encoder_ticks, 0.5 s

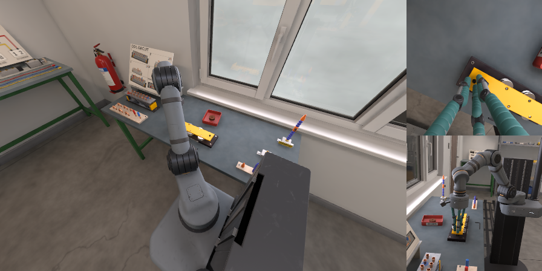R joints 36 8 33 87 -19 69 134, 479 -378 55, 1 -1 -100, -30 -96 1, 18. Torso joints 628. Base. Head -59 49. Camera -20 102 669, 34 -56 -75, -86 -51 0
2463,2135,2422,3043,1829,2837,3573,18,628,0,0,2048,1376,2605

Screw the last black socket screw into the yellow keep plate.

2498,2110,2378,3073,1826,2854,3373,26,628,0,0,2048,1376,2605
